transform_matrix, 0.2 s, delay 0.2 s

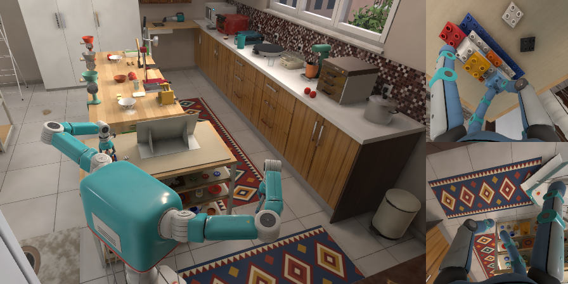R 480 -395 200, 1 1 -100, -7 100 1, 17, tips 0 -16 123, 95 0 110, 0 15 123, -96 0 108. L 263 594 97, 1 -1 -100, 89 -45 1, 9, tips 0 10 121, 85 0 117, 0 -12 121, -86 0 116. Base. Camera -467 -779 1202, 66 50 -56, 63 -78 4
right matrix: -0.998 -0.068 0.009 0.480 -0.068 0.998 0.008 -0.395 -0.009 0.008 -1.000 0.200; gripper: 0.017; thumb: 0.000 -0.016 0.123; index: 0.095 0.000 0.110; middle: 0.000 0.015 0.123; ring: -0.096 0.000 0.108
left matrix: 0.450 0.893 0.013 0.263 0.893 -0.450 -0.006 0.594 0.000 0.014 -1.000 0.097; gripper: 0.009; thumb: 0.000 0.010 0.121; index: 0.085 0.000 0.117; middle: 0.000 -0.012 0.121; ring: -0.086 0.000 0.116
base: 0.000 0.000 0.000

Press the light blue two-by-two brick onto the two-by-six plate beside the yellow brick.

right matrix: -0.998 -0.068 0.009 0.480 -0.068 0.998 0.005 -0.393 -0.010 0.005 -1.000 0.201; index: 0.097 0.000 0.108; middle: 0.000 0.016 0.123; ring: -0.096 0.000 0.109
left matrix: 0.449 0.893 0.006 0.262 0.893 -0.449 -0.010 0.594 -0.006 0.010 -1.000 0.094; thumb: 0.000 0.013 0.123; index: 0.092 0.000 0.112; middle: 0.000 -0.013 0.122; ring: -0.091 0.000 0.113
